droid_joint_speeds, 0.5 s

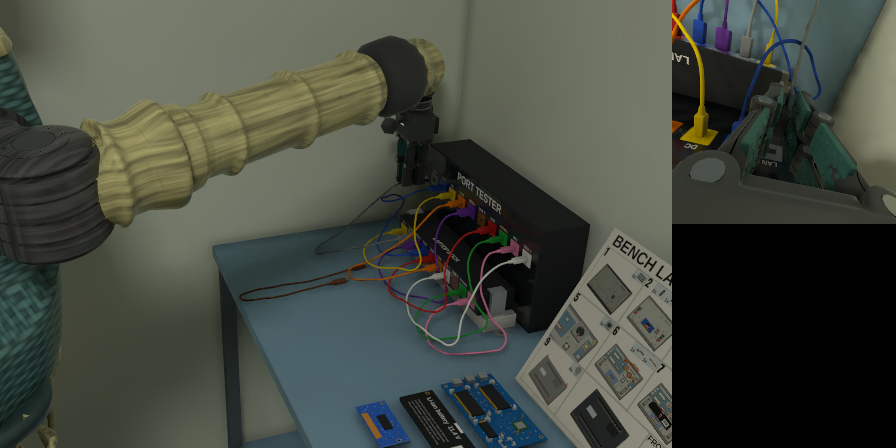R joints 96 20 61 50 113 74 -118, 1003 -208 159, -1 1 -100, 61 79 0, 14. Torso joints 778. Base. Camera -471 -927 862, 76 47 -45, 53 -85 2

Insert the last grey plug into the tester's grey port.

[-0.02, -0.02, 0.01, -0.07, 0.01, 0.00, -0.04, 1.00, 0.000, 0.000, 0.000, 0.000]
